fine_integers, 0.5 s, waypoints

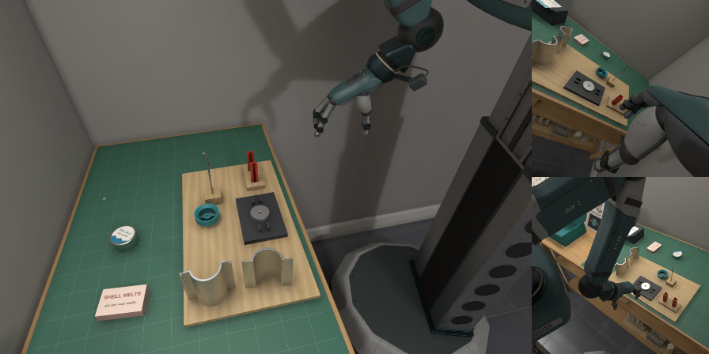R 334 18 196, 0 0 -100, 100 0 0, 84, tips 15 -2 125, 21 102 125, 4 94 126. Camera 442 625 576, 9 -75 -65, -100 -9 -3
33441,1794,19610,-22156,-22223,-46,8447,1486,-167,12470,2146,10186,12536,406,9373,12572

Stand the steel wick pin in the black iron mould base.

33450,1790,19616,-22158,-22225,-48,2675,1486,2133,12470,2185,6216,12658,429,5980,11964
